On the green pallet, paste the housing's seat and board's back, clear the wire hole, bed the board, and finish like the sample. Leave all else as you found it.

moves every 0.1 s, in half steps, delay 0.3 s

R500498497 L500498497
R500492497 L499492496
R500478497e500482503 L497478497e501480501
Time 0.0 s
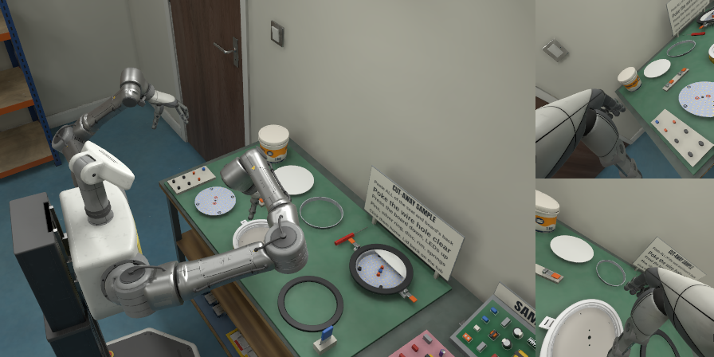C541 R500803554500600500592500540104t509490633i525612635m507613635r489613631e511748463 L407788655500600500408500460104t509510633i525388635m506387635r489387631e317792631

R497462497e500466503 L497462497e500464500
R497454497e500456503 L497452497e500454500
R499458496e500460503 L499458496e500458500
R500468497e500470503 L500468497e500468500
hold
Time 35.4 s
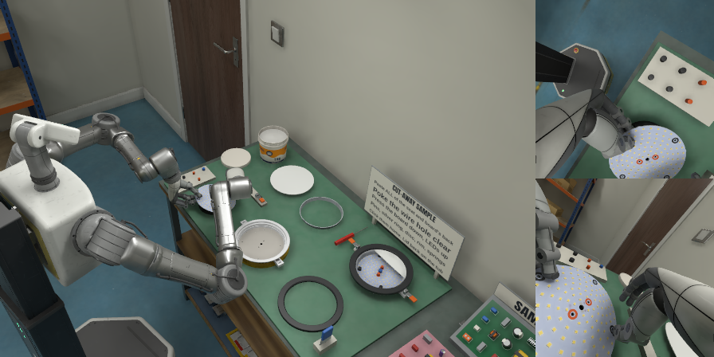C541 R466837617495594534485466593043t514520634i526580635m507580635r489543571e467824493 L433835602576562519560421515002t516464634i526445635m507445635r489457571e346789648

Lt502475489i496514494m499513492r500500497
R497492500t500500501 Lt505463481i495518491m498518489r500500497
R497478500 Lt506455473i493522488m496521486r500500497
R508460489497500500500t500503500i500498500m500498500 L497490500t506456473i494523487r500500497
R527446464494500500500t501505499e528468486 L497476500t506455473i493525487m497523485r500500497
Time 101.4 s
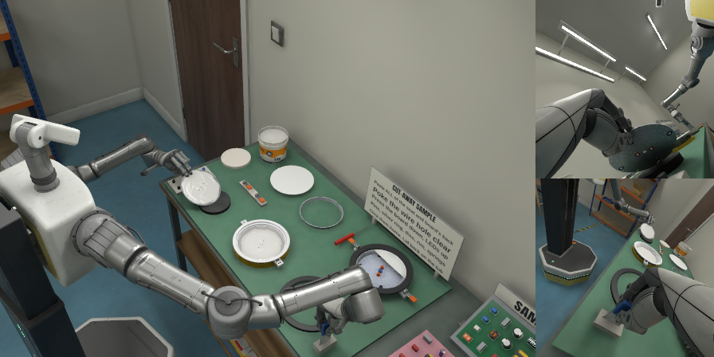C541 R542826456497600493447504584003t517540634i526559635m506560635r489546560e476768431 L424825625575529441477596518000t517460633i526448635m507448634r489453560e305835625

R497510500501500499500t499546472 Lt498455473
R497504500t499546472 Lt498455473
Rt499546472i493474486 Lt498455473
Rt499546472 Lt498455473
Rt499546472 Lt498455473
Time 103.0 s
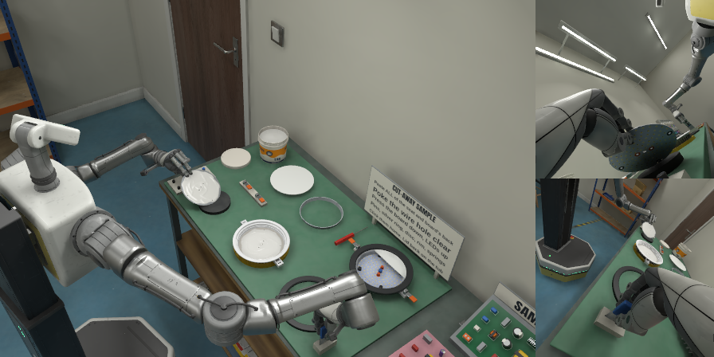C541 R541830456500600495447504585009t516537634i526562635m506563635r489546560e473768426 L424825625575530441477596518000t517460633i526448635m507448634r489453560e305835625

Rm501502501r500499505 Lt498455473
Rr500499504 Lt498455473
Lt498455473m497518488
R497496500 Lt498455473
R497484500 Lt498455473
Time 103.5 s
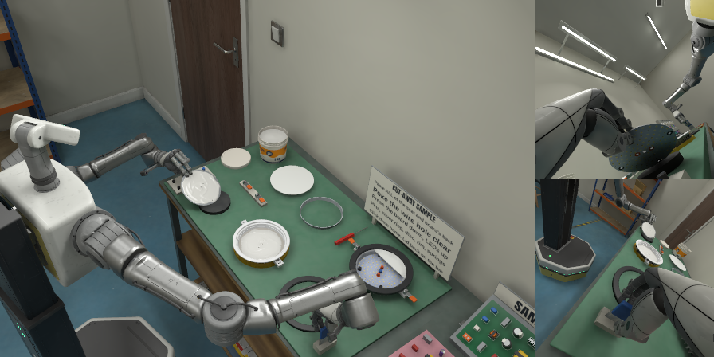C541 R541830456500600495447504585033t515526634i526574635m506575635r489544569e473768426 L424825625575530441477596518000t517460633i526448635m507448634r489453560e305835625

R497468500 Lt498455473
R497446500 Lt498455473
R494430506 Lt498455473
R488430527e500462500 Lt498455473e503500500
R484440551 Lt498455473
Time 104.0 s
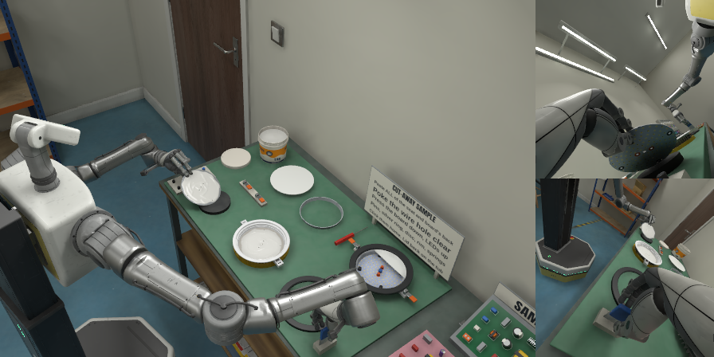C541 R541827456500600495447504585032t514526634i526575635m507575636r489544571e473766426 L424825625575530441477596518000t517460633i526448635m507448634r489453560e305835625

R479454572 Lt498455473
R478466579 Lt498455473
R481478562 Lt498455473
R486486537 Lt498455473
R492492517 Lt498455473
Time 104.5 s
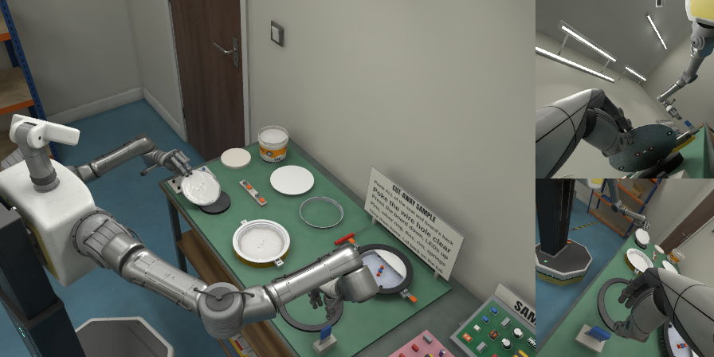C541 R539811466501600495447505584032t515526634i526575635m507574636r489544571e472758425 L424825625575529441477596518000t517460633i526448635m507448634r489453560e305836625

Lt498455473
Lt498455473
Lt498455473
R497496500 Lt498455473
L494498500t498455473
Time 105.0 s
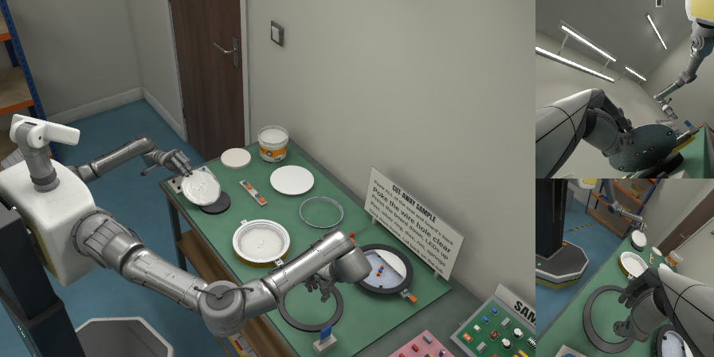C541 R536808475500600495447504585032t515526634i526575635m507574636r489544571e473757426 L424825625575530441477596518000t517460633i526448635m507448634r489453560e305836625

L493498501t498455473 B501499500
L492498503t498455473 B501498499
L490498504t498455473 B501496499
L486498503t498455473 B502495499
L483498503t498455473 B503495499
L483498506t498455473 B503494498
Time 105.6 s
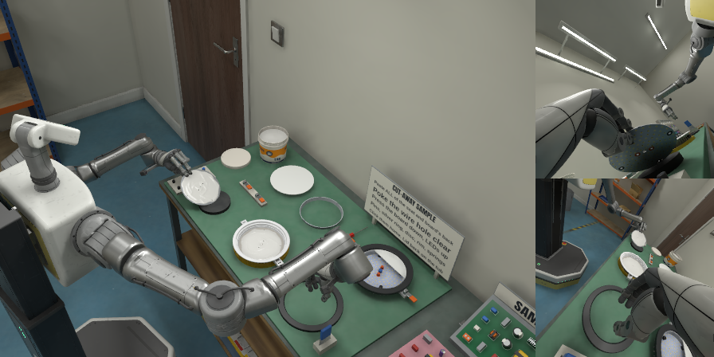C541 R537808475500600495447504585032t515526634i526575635m507574636r489544571e473757426 L423825626575529441477596518000t517460633i526448635m507448634r489453560e305836625

L480500509t498455473 B503493497
L476498507500498500500t498455473 B504492497
L475498506t498455473 B504491498
L472498509t498455473 B504490498
L472498512t498455473 B505490497
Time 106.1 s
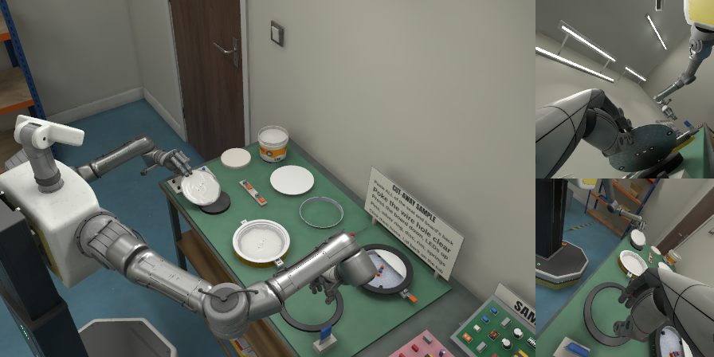C541 R540808473500600495447504585032t515526634i526575635m507574636r489544571e476757424 L423825626575530440477596518000t517460633i526448635m507448634r489453560e306835624

L470498510t498455473e477494503 B505489496
L468500510500498500500t498455473 B505488496
L466498512t498455473 B506488496
L463496512t498455473 B507487496
L463498515t498455473 B506487496
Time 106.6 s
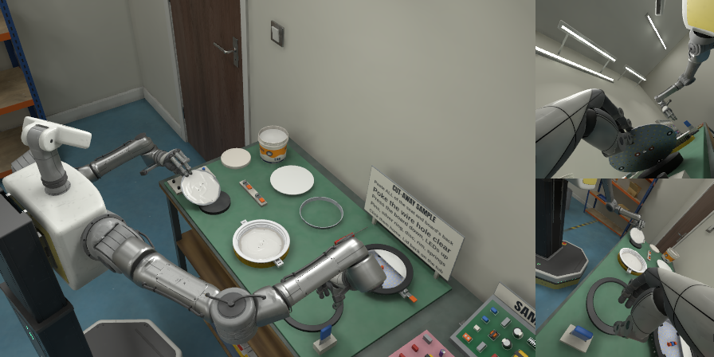C541 R545808469500600495448504585032t515526634i526575635m507574636r489544571e480757421 L423825625575530441477595518000t517460633i526448635m507448634r489453560e306835622

L462500513499498499500t498455473 B506486496
L461500512t498455473 B507486496
L459498513500498500500t498455473e472492500 B507485496
L459498516t498455473e470488502 B507485496
L459498516t498455473e473492499 B507484495
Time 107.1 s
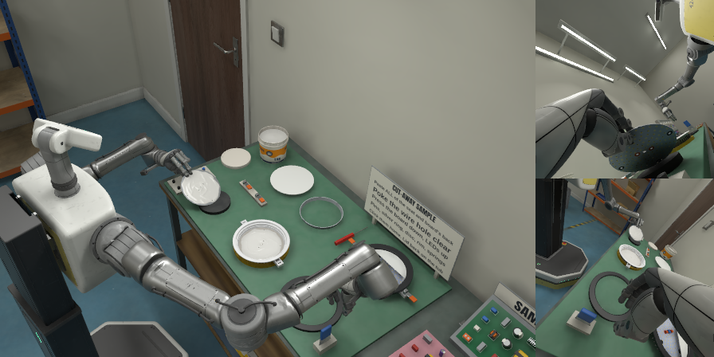C541 R551808463500600495450504586032t515526634i526575635m507574636r489544571e486757416 L423825625575530441477596518000t517460633i526448635m507448634r489453560e308835619

L458498515500498500500t498455473e475494497 B508484495
L456500513t498455473e473494496 B508484495
L458498515t498455473e473494496 B507484495
L456500516499498499500t498455473e476494496 B507484495
L458498515t498455473 B507484496
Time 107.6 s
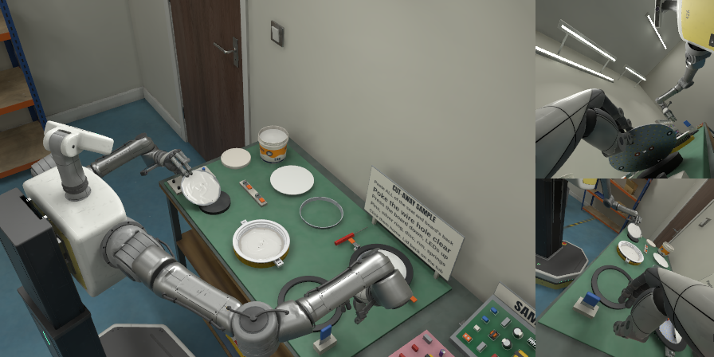C541 R559808457500600495451504587032t515526634i526575635m507574636r489544571e493757411 L424825625575530441476595518000t517460633i526448635m507448634r489453560e310833616

L458500515t498455473 B508484496
L458500515500500500500t498455473 B508484495
L459498516500498500500t498455473 B507485495
L458498515t498455473 B507485495
L458498515t498455473 B507485496
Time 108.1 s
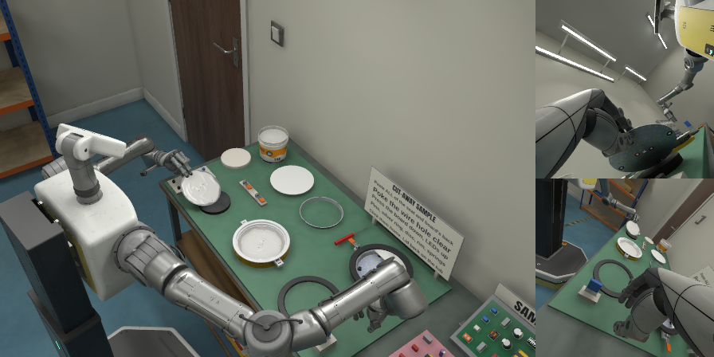C541 R567808450500600495452504588032t515526634i526575635m507574636r489544571e501757405 L424825625575530441477596518000t517460633i526448635m507448634r489453560e313831612

L461500515500498500500t498455473e477490500 B507485496
L463500515t498455473e477488500 B506486496
L463500512t498455473e480490497 B506486496
L463498512t498455473e483492497 B506487496
L466498512t498455473e484494496 B506487496
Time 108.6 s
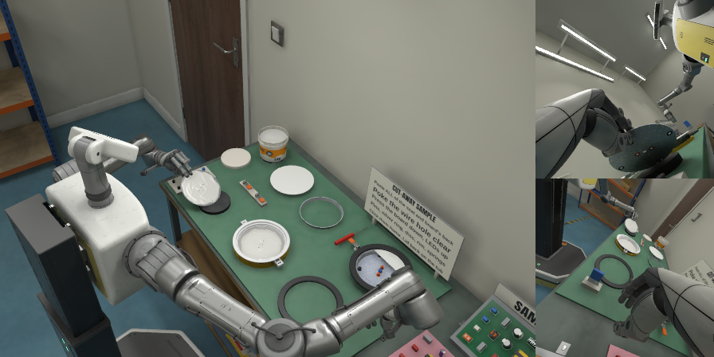C541 R575808443500600495454504589032t515526634i526575635m507574636r489544571e507757400 L424825625575530441476595518000t517460633i526448635m507448634r489453560e316829608

L468500513499498499500t498455473e486494497 B506488496
L469500512t498455473 B506488497
L470498510t498455473 B505489497
L472498509t498455473 B505490497
L473498507t498455473 B504491497
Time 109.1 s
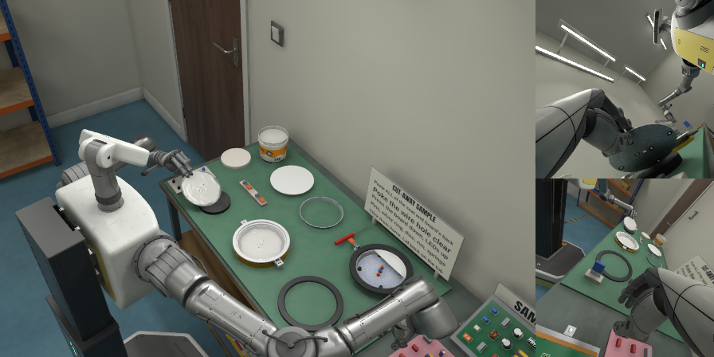C541 R581808437500600495455504589032t515526634i526575635m507574636r489544571e513757395 L424825624575530440477596518000t517460633i526448635m507448634r489453560e320827605

L477500509500498500500t498455473 B504492497
L480500509t498455473 B503493498
L482498504t498455473 B503494498
L484498504t498455473 B503494498
L484498504t498455473 B503495498
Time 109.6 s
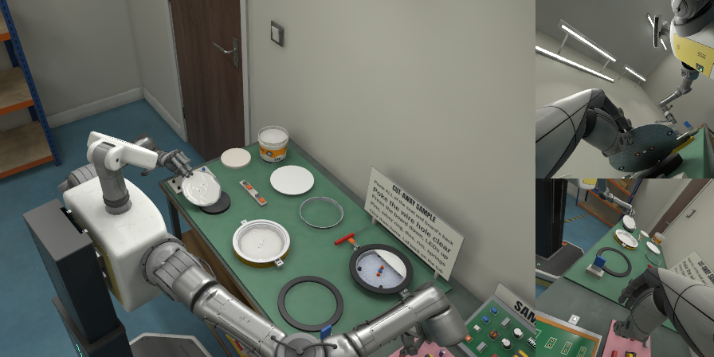C541 R586808433500600495456504590032t515526634i526575635m507574636r489544571e517757391 L424825624575530440477596518000t517460633i526448635m507448634r489453560e323825603

L489500503t498455473 B502496499
L492500503t498455473 B501497500
L493498501t498455473
Lt498455473
Lt498455473
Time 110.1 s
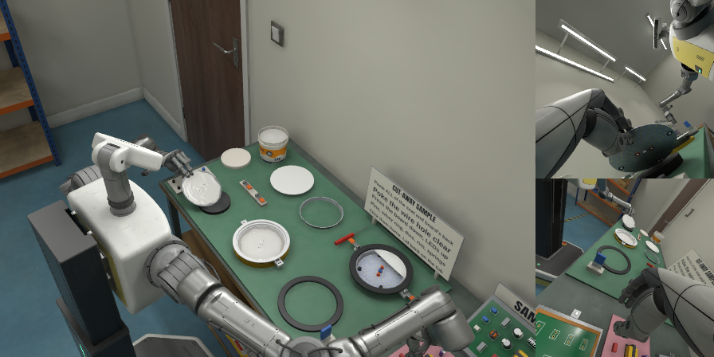C541 R588808431500600495457504590032t515526634i526575635m507574636r489544571e520757389 L425825624574530440477596518000t517460633i526448635m507448634r489453560e324824601

Lt498455473
L497500500t498455473
Lt498455473
L497498500t498455473
Lt498455473
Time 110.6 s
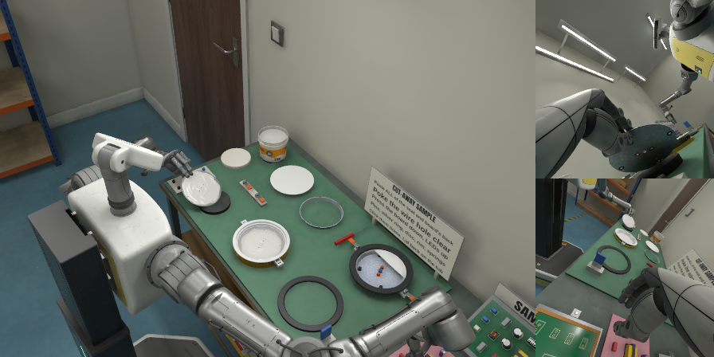C541 R588808431500600495457504590032t515526634i526575635m507574636r489544571e520757389 L424825624574530440477596518000t517460633i526448635m507448634r489453560e325824601

Lt498455473
Lt498455473i492522488
Lt498455473
Lt498455473
Ri499501500 Lt498455473
Rt499495501i499508502m499495497 Lt498455473
Rt497483502i496521503m498480481 Lt498455473
Rt495472500i495530500m499474462 Lt498455473
Rt496471497i494527496m501482454 Lt498455473
Rt497481497i494515496m501496471 Lt498455473
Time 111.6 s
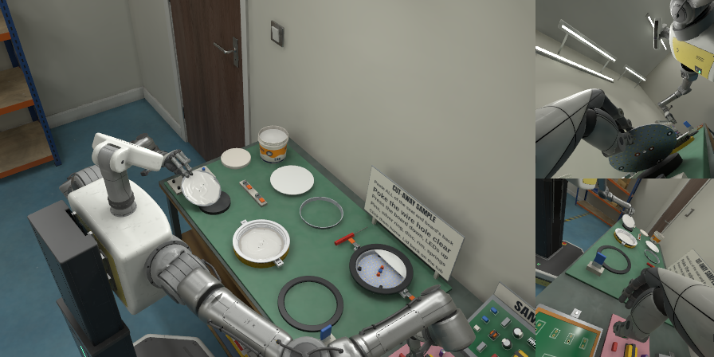C541 R588808431500600495457504590036t514523635i525581637m506570633r489544571e520757389 L424825624574530440477596518000t517460633i526448635m507448634r489453560e325824601

Rm501499488 Lt498455473
Rm500499495 Lt498455473
Rm500499496 Lt498455473
Lt498455473
R497498500t501503500i500495501 Lt498455473
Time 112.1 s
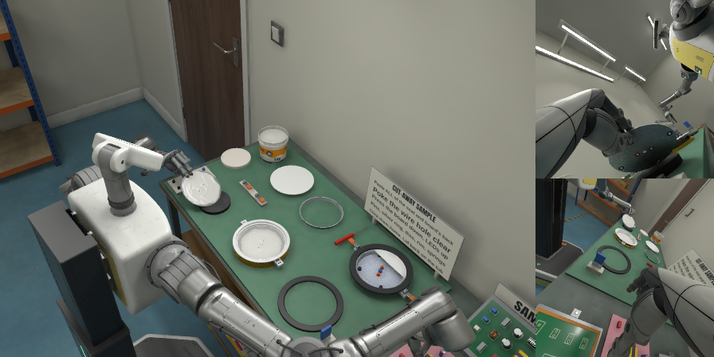C541 R588808431500600495457504590073t509490633i517612634m507547584r489544571e520757389 L424825624574530440477596518000t517460633i526448635m507448634r489453560e325824601

R497500511t501506501i500492501 Lt498455473
R497502528t502509501i500490501 Lt498455473
R496506558t502510500i500490500 Lt498455473
R497508586t502510500i500490499 Lt498455473
R497512609503500500500t502510497i500490495 Lt498455473
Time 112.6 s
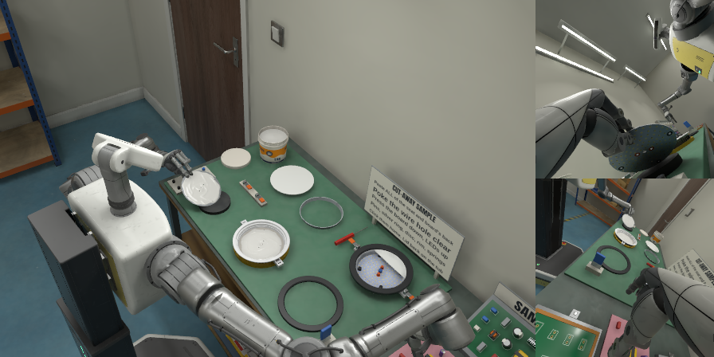C541 R588808432500600495457504590065t509495634i516605635m506547580r489544571e520758389 L424825624574530440477596518000t517460633i526448635m507448634r489453560e325824601

R497514623t502510494i500490492 Lt498455473
R496514627t503510491i500491490 Lt498455473
R497512629t502509491i500491493 Lt498455473
R497514629t502509495i501491497 Lt498455473
R496514627504500499500t502508497i501490499e536536575 Lt498455473
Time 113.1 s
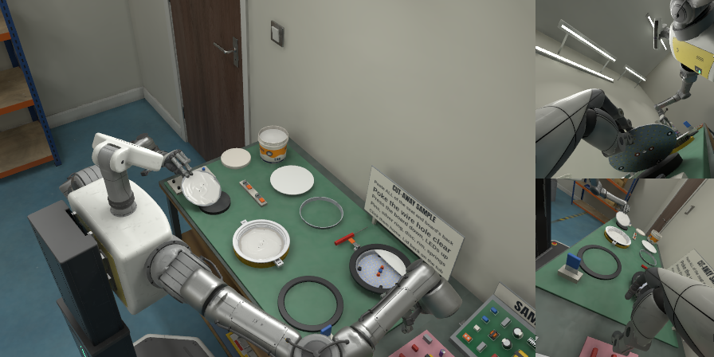C541 R588812459499600496457504590038t513513629i517587629m506547580r489544571e526766397 L424825624574530440477596518000t517460633i526448635m507448634r489453560e325824601

R497516629t501506499i501490500e535532582 Lt498455473
R497516629t501504500i501495500e531528586 Lt498455473
R496516627t501504500i501496500 Lt498455473
R496514627504500499500i500497500 Lt498455473
R497514626t501504500 Lt498455473
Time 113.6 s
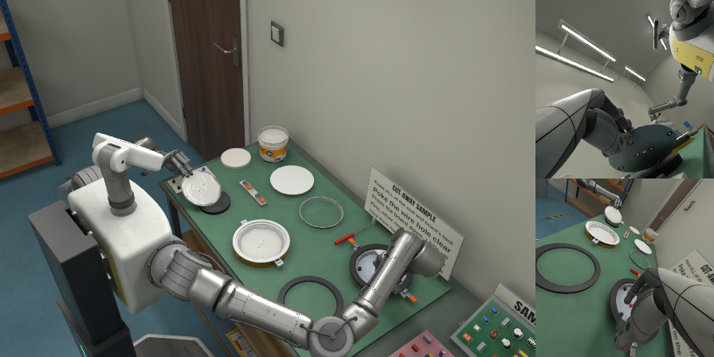C541 R588816493499600497456503590018t515525622i518572624m507547580r489544571e536776416 L424825624574530440477596518000t517460633i526448635m507448634r489453560e324824601

R497516629t501504500 Lt498455473
R498516627t500501500 Lt498455473
R498516627503500497500t500503499i501496498m500500499 Lt498455473
R497514617t500500501i500500499m500501500 Lt498455473
R497514606t500501500i500499500 Lt498455473
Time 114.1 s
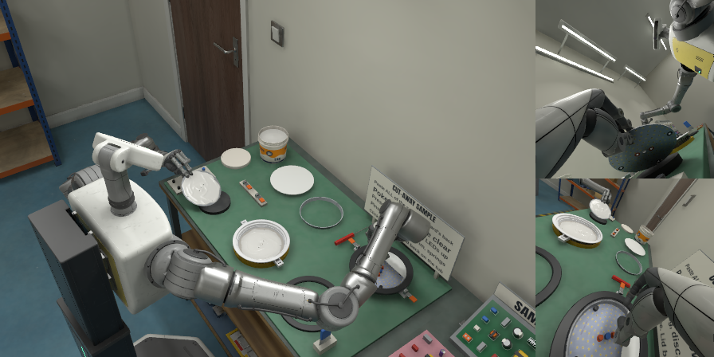C541 R588821528499600498456501590011t516531622i518569624m507547580r489544571e542782442 L424825624574529440477596518000t517460633i526448635m507448634r489453560e324824601

R498510579t500504499i500496499m500500499r500500499 Lt498455473
R499508550503500500500t500501500i499501501m500500501r500500501 Lt498455473
R502504521i500502501m500500501r500500501 Lt498455473
R500502506501500499500t500499501 Lt498455473
R500500497 Lt498455473
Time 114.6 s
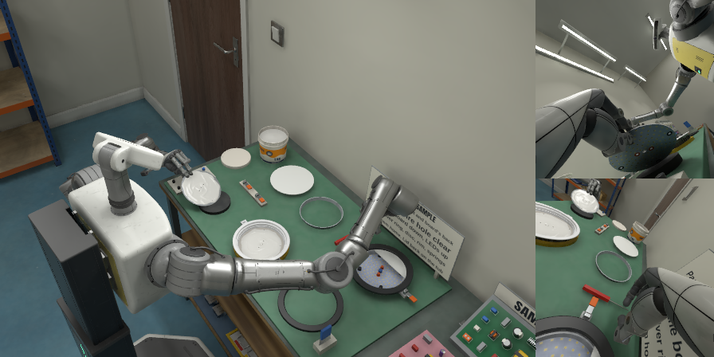C541 R587824555500600499456501590007t517533622i519566623m507547579r489544571e542782471 L424825625574529440477596518000t517460633i526448635m507448634r489453560e324824601

Lt498455473
Lt498455473
Lt498455473
R500498494 Lt498455473
R501498493 Lt498455473
Lt498455473
Lt498455473
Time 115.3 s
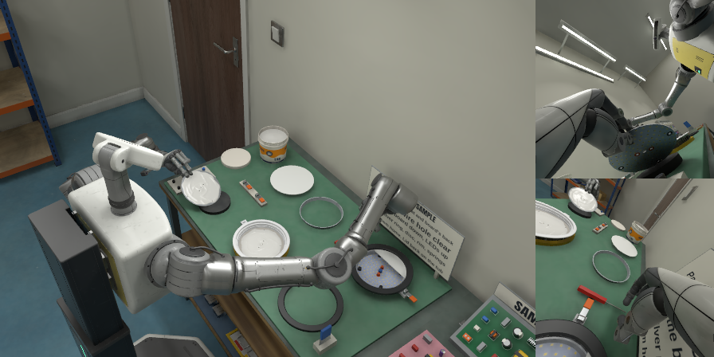C541 R587825557500600500456500590009t517533622i519569624m507547580r489544572e541781474 L424825625574529440477596518000t517460633i526448635m507448634r489453560e324824601

Lt498455473i492522487
Lt498455473
R497502500 Lt498455473
R493508504500498500500 Lt498455473
R486520514500494500500 Lt498455473
R479536530500490500500 Lt498455473
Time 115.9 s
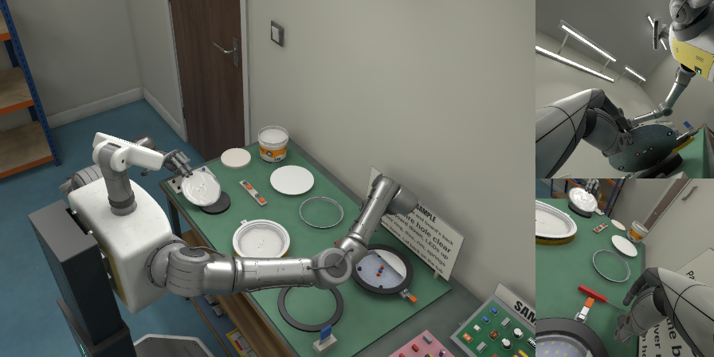C541 R588825557500600500456500590009t517533622i519569624m507547580r489544572e541781474 L424825625574529440477596518000t517460633i526448635m507448634r489453560e324824601

R472550540500488500500 Lt498455473
R472556540501488499500 Lt498455473
R476556530501490499500 Lt498455473
R487548513500494500500 Lt498455473
R496538501 Lt498455473
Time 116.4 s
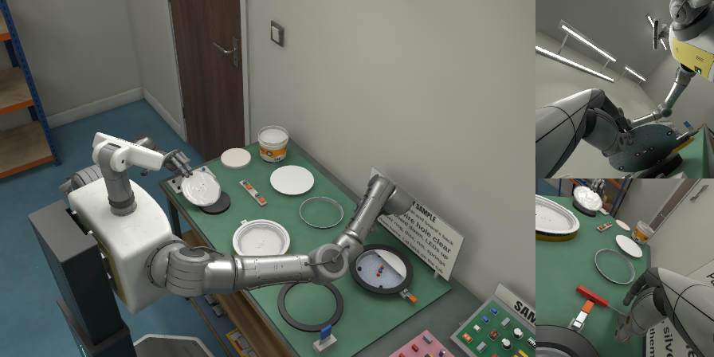C541 R584832563500600499450500587009t517533622i519569624m507547580r489544572e539784481 L424825625574529440477596518000t517460633i525448635m507448634r489453560e324824601

R499528496 Lt498455473
R499520496 Lt498455473
Lt498455473
R497500497 Lt498455473
Rt500501500i499500500 Lt498455473
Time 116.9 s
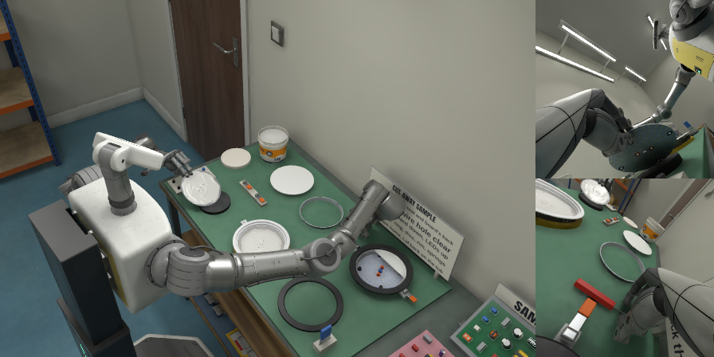C541 R581845567500600500446500584009t517533622i519569624m507547580r489544572e535788488 L424825625574529440477596518000t517460633i525448635m507448634r489453560e324824601

Rt501505500i500496500 Lt498455473
Rt501505500i500495500 Lt498455473
Rt501506500 Lt498455473
Rt501506500i501495500 Lt498455473
Rt501505500i501495500 Lt498455473
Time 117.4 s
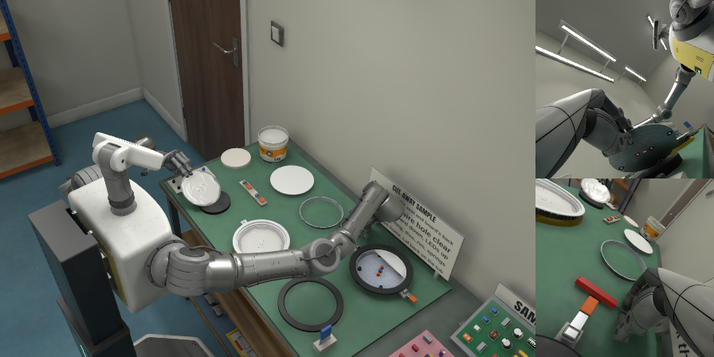C541 R581846567500600500446500584005t517535623i518567624m507547580r489544572e535788488 L424825625574529440477596518000t517460633i525448635m507448634r489453560e324824601

Rt501506500i501495500 Lt498455473
Ri500495500 Lt498455473
Ri500495500 Lt498455473
R490500496t500503498i500496498m500500499r500500499 Lt498455473
R480500495t500507497i501493496m500500497r500500497e505510477 Lt498455473
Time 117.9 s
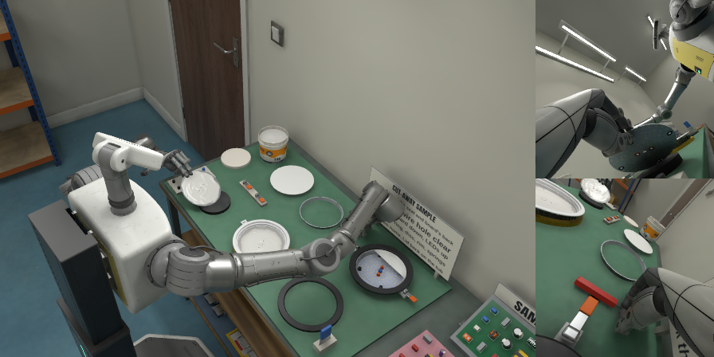C541 R581846567500600500446500584000t518544623i519561624m507547580r489544572e535788488 L424825625574529440477596518000t517460633i525448635m507448634r489453560e324824601

R472500495t501511495i502491494m500500496 Lt498455473
R470498493t501509496i502493496r500500497 Lt498455473
R476498496t500504499i500497499m500499500r500500501 Lt498455473
Rt500499500i499500500m500500502r500500502 Lt498455473
R497498497t500498500i500501500 Lt498455473
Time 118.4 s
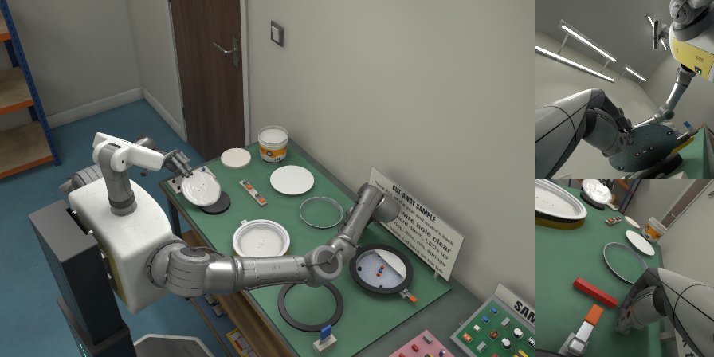C541 R577846567500600500446501584000t519545622i519559623m507547577r489544569e536790483 L424825625574529440477596518000t517460633i525448635m507448634r489453560e324824601

Ri500501500 Lt498455473
Rt500499500i500501500m500500501 Lt498455473
Rt500498500i500502500 Lt498455473
Rt499494500i499505500 Lt498455473
Rt499491500i499508500m500500501 Lt498455473
Ri499506500r500500501 Lt498455473
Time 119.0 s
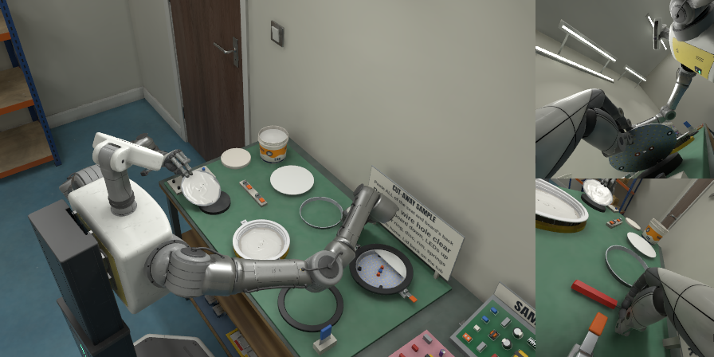C541 R575846567500600500446500584000t518542622i519561624m507547579r489544570e536792480 L424825625574529440477596518000t517460633i525448635m507448634r489453560e324824601

Lt498455473
Lt498455473
Rm500500501 Lt498455473
R499488499 Lt498455473
R499474499 Lt498455473
R499464496 Lt498455473
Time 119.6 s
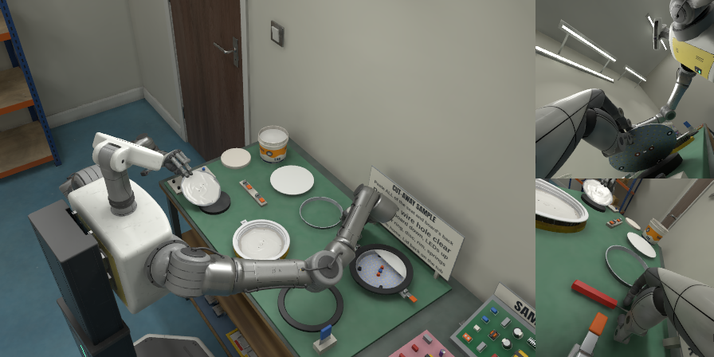C541 R575846567500600500446500584008t517533622i518569624m507547580r489544571e536792480 L424825625574529440477596518000t517460633i525448635m507448634r489453560e324824601

R499464496i500499500 Lt498455473
R490470499 Lt498455473m497519487
R475480503 Lt498455473
R451482508 Lt498455473
R428476511 Lt498455473
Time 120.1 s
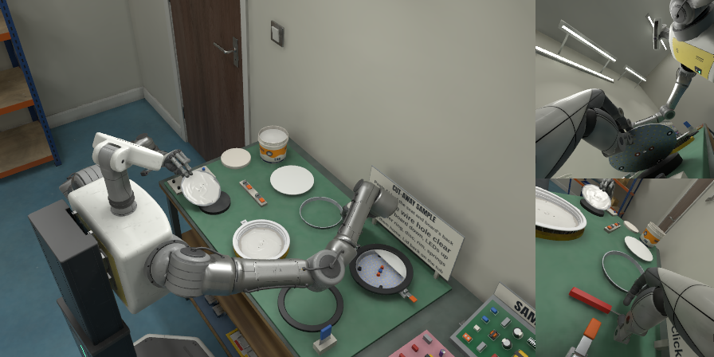C541 R575839567500600500446500584008t517533622i518569624m507547580r489544571e538790479 L424825625574529440477596518000t517460633i525448635m507448634r489453560e324824601

R431478508 Lt498455473
R449482506 Lt498455473
R472492503 Lt498455473
R489496500 Lt498455473
Lt498455473
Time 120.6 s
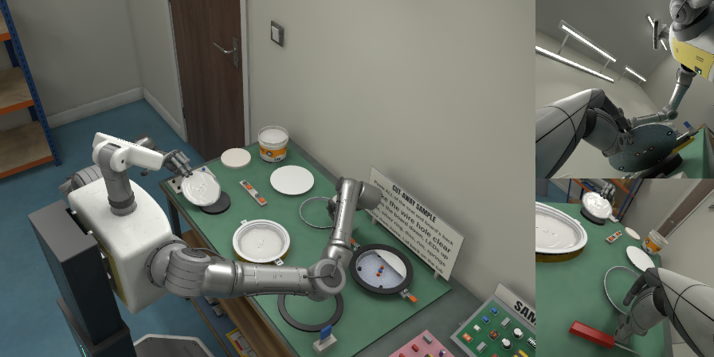C541 R561834569501600500446501584008t517533622i518568624m507547580r489544571e538793473 L424825625574529440477596518000t517460633i525448635m507448634r489453560e324824601

Lt498455473
Lt498455473
Rt500498502i500503503m500500502 Lt498455473
Rt498490508i499514509m499501515 Lt498455473
Rt495474512i501528512m497519540 Lt498455473
Rt494466508i505534507m499552549 Lt498455473
Rt495470502i507523502m500555534 Lt498455473
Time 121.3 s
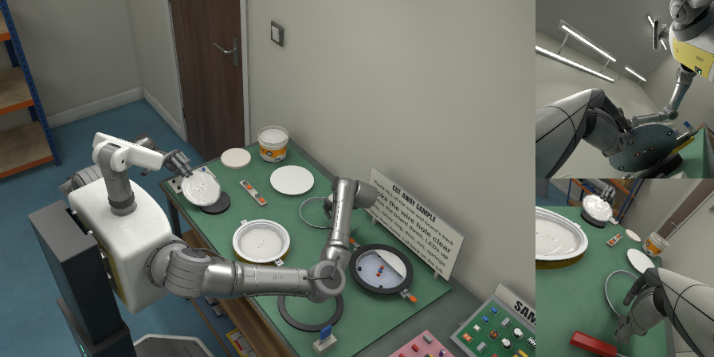C541 R558833570500600500446500584009t517532623i518569625m507547581r489544571e538794472 L424825625574529440477596518000t517460633i525448635m507448634r489453560e324824601

Ri506513499m502541511 Lt498455473
Rt499492499i503506499m502521501 Lt498455473
Lt498455473
Rt500501500i501501500m500499500 Lt498455473
R500498492500498500500t501504501i500497501m500492500 Lt498455473
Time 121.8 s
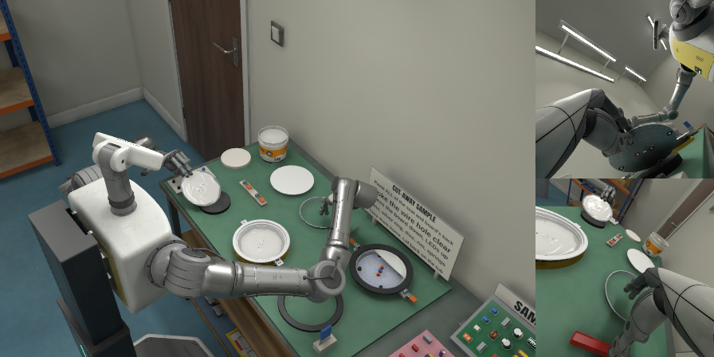C541 R558833570500600500446500584097t509493634i524610636m506603635r489544571e538794472 L424825625574529440477596518000t517460633i525448635m507448634r489453560e324824601

R501500484t501507501i500492501m500489500 Lt498455473
R501500476500496500500t501509500i500491500m500489500 Lt498455473
R503500472500494500500t502510500i500494499m500490500 Lt498455473
R503500469501492501500t501509500i500497498m500490500 Lt498455473
R503500469501492501500t501509500i500496499m500490500 Lt498455473
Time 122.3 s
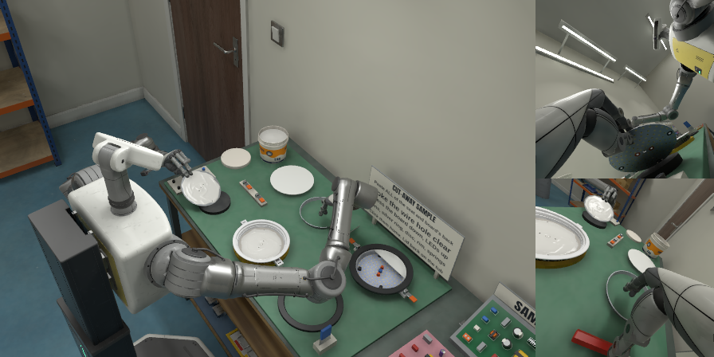C541 R558833569500600500445500584094t509495634i525607637m507604635r489544571e538794471 L424825625574529440477596518000t517460633i525448635m507448634r489453560e324824601

R503502469500494500500t502509500i500493500m500489500 Lt498455473
R503502469500494500500t502509500i500490500m500489500 Lt498455473
R503504469500494500500t502509500i500490500m500489500 Lt498455473
R501506470500492500500t502510500i500490500m500490500 Lt498455473
R501518476500494500500t502509500i500490500m500495500 Lt498455473
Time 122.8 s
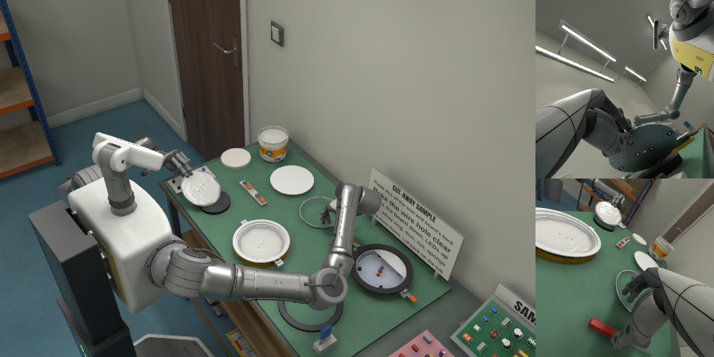C541 R559834562500600500440500580065t512510634i525596636m507587635r489544571e539794466 L424825625574529440477596518000t517460633i525448635m507448634r489453560e324824601

R501534482500496500500t502509500i500489500m500496500 Lt498455473
R500538489t500503500i500489500 Lt498455473
R500532494t501503500i500495500m500498500 Lt498455473
R500518497t500500499 Lt498455473
R499508499t500506499i500498499m500497499r500500499 Lt498455473
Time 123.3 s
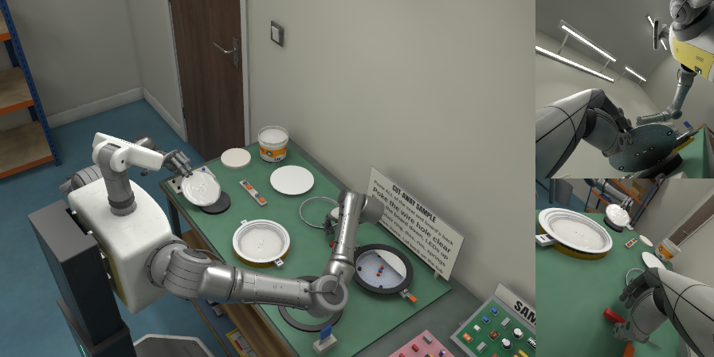C541 R560838555500600500436500577035t514525634i525579636m507574635r489544571e538796461 L424825625574529440477596518000t517460633i525448635m507448634r489453560e324824601

Rt500501500i500498500m500499500r500499500 Lt498455473
R500500497t500503501i500496500m500498500 Lt498455473
Rt500502500i500496500m500496500 Lt498455473
Rt501504500i500494500m500495500 Lt498455473
Rt501505500i500495500m500495500 Lt498455473
